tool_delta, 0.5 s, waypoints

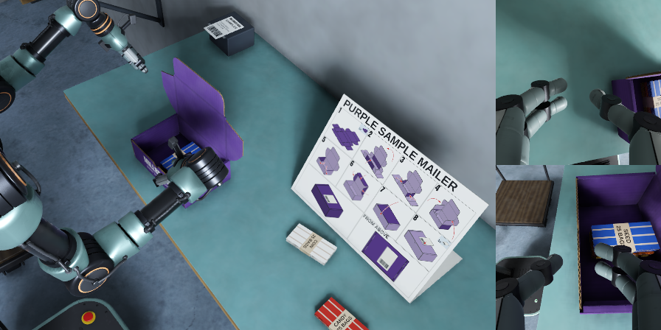R -202 1038 849, -48 70 54, 75 0 66, 35, tips 0 -26 146, 12 26 147, -12 26 146. L -310 978 1189, 47 88 6, 50 -21 -84, 24, tips 0 21 146, 12 -20 147, -12 -20 147. Base. Camera 1150, 0 77 64, 100 0 0

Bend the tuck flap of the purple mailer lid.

R499500499500500500488t500505500i500495500m500494500 L525543468457522546499t500500500i500501499m500501499 B500500500
